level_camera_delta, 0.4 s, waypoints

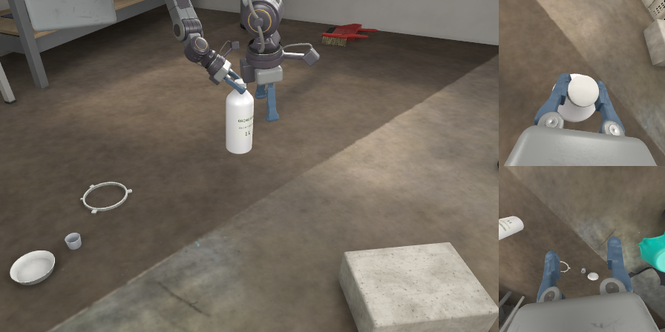R 37 351 709, 7 99 11, 23 9 -97, 72. L -19 518 1173, 77 63 -8, -11 0 -99, 32. Base. Camera 810, 1 58 82, 100 -1 0

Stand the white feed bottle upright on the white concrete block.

R500500500 L501422500500500499468 B500500500
